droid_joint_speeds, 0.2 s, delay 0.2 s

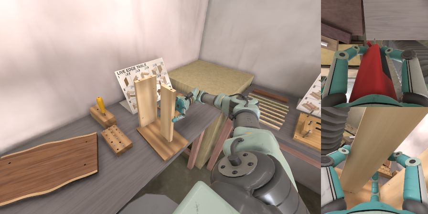R joints 43 72 -59 63 -50 122 119, 414 -407 1051, 7 100 0, 100 -7 1, 76, tips 0 -62 146, 29 22 145, -33 22 145. L joints 140 70 -116 105 -120 135 -77, 385 429 1190, 0 0 -100, 50 -87 0, 39, tips 0 25 145, 22 -16 146, -29 -12 145. Torso joints 407. Base. Head -44 38. Camera 87 -61 1455, 57 -55 -61, -69 -72 0

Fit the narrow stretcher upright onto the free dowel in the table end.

[-0.01, -0.04, -0.01, -0.06, -0.04, 0.04, -0.06, 0.57, 0.000, 0.000, 0.000, 0.000, 0.000, 0.000, 0.000, 0.000, 0.000, 0.00, 0.00, 0.00, 0.00, 0.00, 0.00, 0.00, 0.83, 0.000, 0.000, 0.000, 0.000, 0.000, 0.000, 0.000, 0.000, 0.000, 0.000, 0.000, 0.000, 0.00, 0.00, 0.00]
